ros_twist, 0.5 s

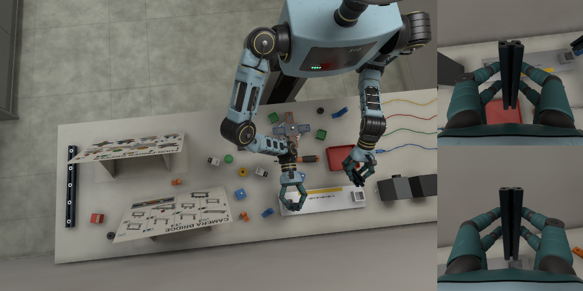R 555 -115 167, 100 0 -2, -1 -98 -18, 23, tips 19 -18 131, 19 21 131, -19 21 131, -19 -18 131. L 464 138 181, 70 -11 -71, -15 -99 0, 23, tips 19 19 130, 19 -20 130, -19 -20 131, -19 19 131. Base. Camera 562 -422 1315, -23 3 -97, 10 99 1

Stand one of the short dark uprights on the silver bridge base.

right_twist: {linear: {x: 0.001, y: 0.006, z: -0.003}, angular: {x: -0.11, y: -0.02, z: 0.00}}
right_gripper: {position: 0.008}
right_thumb: {thumb_x: 0.000, thumb_y: 0.000, thumb_z: 0.000}
right_index: {index_x: 0.000, index_y: 0.000, index_z: 0.000}
right_middle: {middle_x: 0.000, middle_y: 0.000, middle_z: 0.000}
right_ring: {ring_x: 0.000, ring_y: 0.000, ring_z: 0.000}
left_twist: {linear: {x: 0.000, y: 0.000, z: 0.000}, angular: {x: 0.00, y: 0.00, z: 0.00}}
left_gripper: {position: 0.008}
left_thumb: {thumb_x: 0.000, thumb_y: 0.000, thumb_z: 0.000}
left_index: {index_x: 0.000, index_y: 0.000, index_z: 0.000}
left_middle: {middle_x: 0.000, middle_y: 0.000, middle_z: 0.000}
left_ring: {ring_x: 0.000, ring_y: 0.000, ring_z: 0.000}
cmd_vel: {linear: {x: 0.000, y: 0.000}, angular: {z: 0.000}}
